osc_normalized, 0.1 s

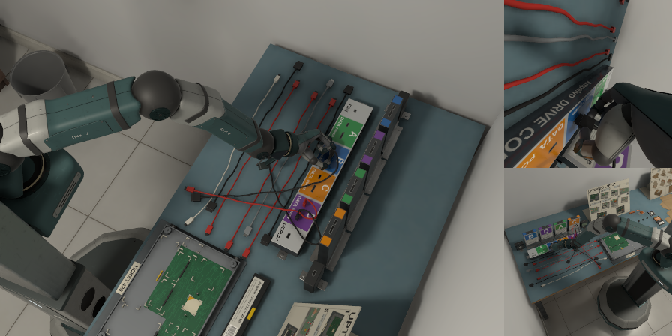R 467 -596 49, -10 -84 -53, 99 -3 -15, 9, tips 16 30 107, 18 62 109, 6 45 62. Base. Camera -230 -755 1431, 39 23 -89, 38 -92 -7

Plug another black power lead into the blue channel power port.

[-0.003, 0.006, -0.007, -0.012, -0.071, -0.027, 1.00, 0.006, 0.006, 0.000, 0.006, -0.006, 0.000, 0.000, 0.000, 0.000, 0.000, 0.000, 0.000]
